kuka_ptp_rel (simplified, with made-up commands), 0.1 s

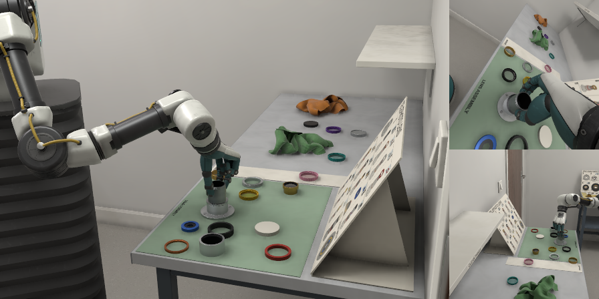R joints 6 35 103 58 -77 -36, 444 -324 70, -1 0 -100, 71 70 0, 38, tips 14 20 124, 24 73 126, 6 73 125, -10 40 58, -21 40 53. Torso joints 403. Base. Camera 159 -1483 604, 24 91 -34, 96 -27 -3

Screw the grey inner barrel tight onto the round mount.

PTP_REL {A1 -1.73, A2 -2.99, A3 2.19, A4 -9.71, A5 1.02, A6 10.85}
GRIP(22.5)
